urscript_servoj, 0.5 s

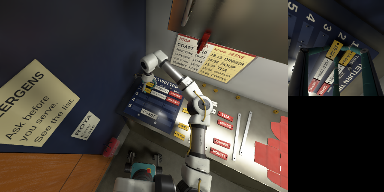R joints 110 12 -87 58 -85 98 -113, 678 29 24, -1 1 -100, 94 -35 -1, 40, tips 0 -30 199, 21 13 198, -20 13 198. Torso joints 202. Base. Camera 215 2 821, 45 5 -89, 10 -99 0
servoj([1.9139, 0.2071, -1.5241, 1.0081, -1.4829, 1.7120, -1.9715])
rq_move(197)
set_thumb([0.000, -0.030, 0.199])
set_index([0.021, 0.013, 0.198])
set_middle([-0.020, 0.013, 0.198])
set_torso([0.202])
set_base([0.000, 0.000, 0.0000])

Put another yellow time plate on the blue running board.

servoj([1.9346, 0.2011, -1.5163, 0.9930, -1.4736, 1.7332, -1.9777])
rq_move(186)
set_thumb([0.000, -0.034, 0.199])
set_index([0.025, 0.015, 0.199])
set_middle([-0.024, 0.016, 0.199])
set_base([0.000, 0.000, 0.0001])
